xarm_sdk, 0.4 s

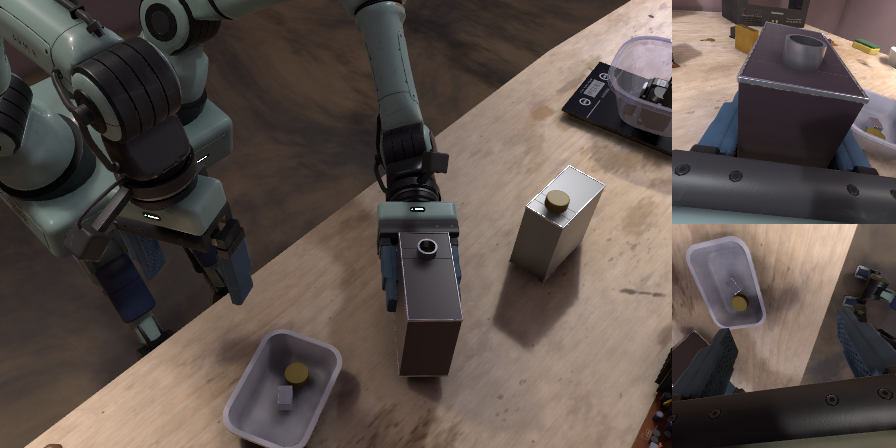R 439 -183 167, 10 4 -99, -93 -36 -11, 94. L 587 13 75, 70 -71 -11, -71 -70 0, 60. Camera 836 -399 724, -46 49 -74, 72 69 1
right.set_servo_cartesian([438.8, -182.6, 167.0, -173.7, -0.2, -68.8])
right.set_gripper_position(850)
left.set_servo_cartesian([586.6, 13.2, 75.1, 178.5, -84.0, -44.1])
left.set_gripper_position(544)

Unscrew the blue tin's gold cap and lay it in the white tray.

right.set_servo_cartesian([436.0, -183.7, 169.4, -174.0, -0.1, -68.7])
left.set_servo_cartesian([689.7, 7.4, 73.9, 178.5, -83.8, -34.2])
left.set_gripper_position(454)
